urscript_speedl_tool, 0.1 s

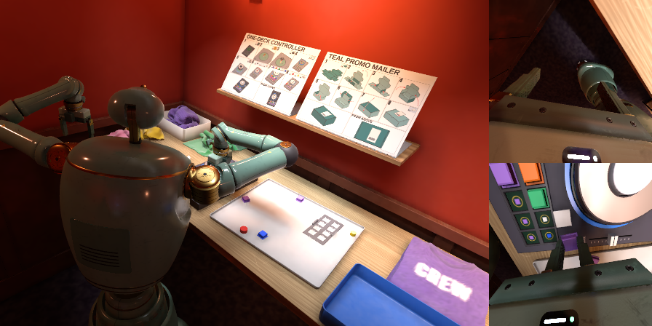R -33 732 1155, 0 100 0, 59 0 81, 25. L -647 627 1217, -1 100 0, 98 1 -18, 110. Base. Camera 826, 5 49 87, 99 -11 0

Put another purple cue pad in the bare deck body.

speedl(in_tool([0.153, -0.168, -0.001, -0.04, 0.06, 0.29]), a=5) # right
rq_move(255) # right
speedl(in_tool([0.000, 0.000, 0.000, 0.00, 0.00, 0.00]), a=5) # left
rq_move(0) # left
set_base([0.000, 0.000, 0.00])
